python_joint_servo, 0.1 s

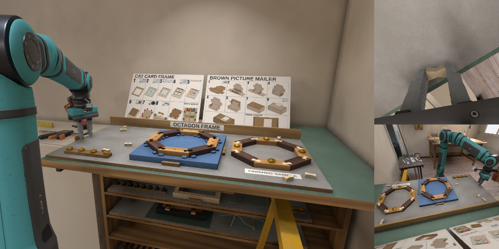R joints -37 0 105 0 75 -43, 534 354 29, 0 0 -100, -98 18 0, 27. Base. Camera -138 -461 338, 87 42 -26, 44 -90 1
arm.servo_j([-0.642, 0.003, 1.832, 0.000, 1.303, -0.743])
arm.gripper.move(0.027)
base.move(0.000, 0.000, 0.000)

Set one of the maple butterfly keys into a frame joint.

arm.servo_j([-0.641, 0.002, 1.828, 0.000, 1.308, -0.744])
arm.gripper.move(0.000)
